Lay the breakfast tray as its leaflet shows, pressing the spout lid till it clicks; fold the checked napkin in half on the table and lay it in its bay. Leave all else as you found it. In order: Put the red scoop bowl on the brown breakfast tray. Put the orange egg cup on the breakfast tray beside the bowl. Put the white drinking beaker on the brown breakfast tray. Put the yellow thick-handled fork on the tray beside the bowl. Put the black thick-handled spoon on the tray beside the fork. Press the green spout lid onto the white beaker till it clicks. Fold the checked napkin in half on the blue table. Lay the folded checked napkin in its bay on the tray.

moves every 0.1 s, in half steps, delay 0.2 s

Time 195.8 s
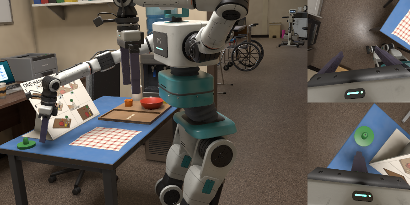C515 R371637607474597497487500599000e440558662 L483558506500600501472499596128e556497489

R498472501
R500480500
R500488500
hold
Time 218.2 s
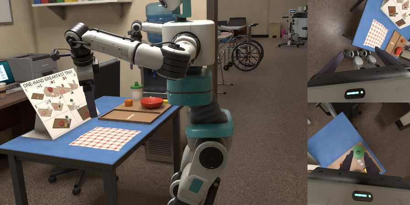C515 R469589781490597524592500538042e550535760 L446579539502588547482454587128e514539487

L471540606520522496500e424570545
L468534614517532504500e415556556
L465528617513546514500e408540565
L464524615508556525500e406520570
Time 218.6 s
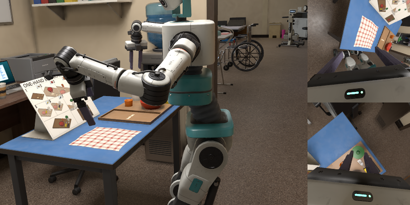C515 R469588781490596524592500538042e550535760 L440589560513578561488440579128e499557494

L464520609506564534500e409502573
L463516596503570542500e418484572
L463512581500570546500e426472571
L463508566496568543500e437464566
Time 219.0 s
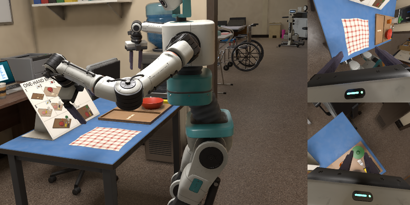C515 R469589781490596524592500538042e550535760 L432594585526577558531436571128e478562510

L463504555494566542500e443458565
L463500546491564541500e452454562
L464496537488562538500e460448558
L462492529486558534500e467448555
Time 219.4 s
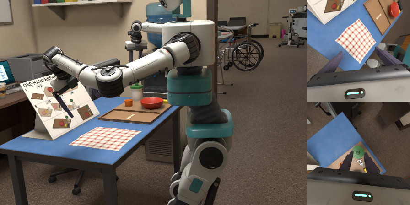C515 R469589781490596524592500538042e550535760 L424596601527587542580456541128e463555526

L462488523485552530500e475450550
L464486517483548527500e481452547
L466484512484544524500e484454544
L468482507484538520500e490460537
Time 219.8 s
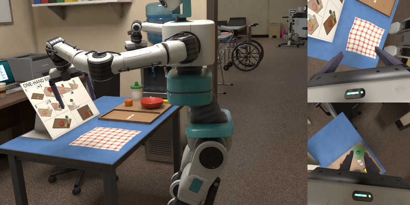C515 R469589781490596524592500538042e550535760 L416595608517596522598482503128e456544539

L471482504485532517500e493466534
L477484503487526514500e496470526
L481486502489520511500e499474518
L485488500492514508500
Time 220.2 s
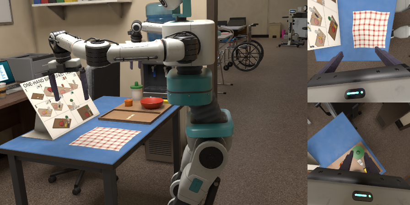C515 R469589781490596524592500538042e550535760 L409591610506600507597496475128e453534548

L494494501495508504500
L498498501499502503500
hold
hold
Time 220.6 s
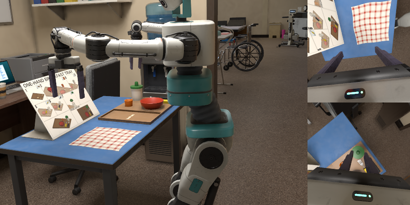C515 R469589781490597524592500538042e550535760 L406589610501600500593499464128e453530551

hold
R491506480499490498500 L500518500500500500488
R483512455497476499500 L500538500500500500466
R473518431497462497500 L499560498
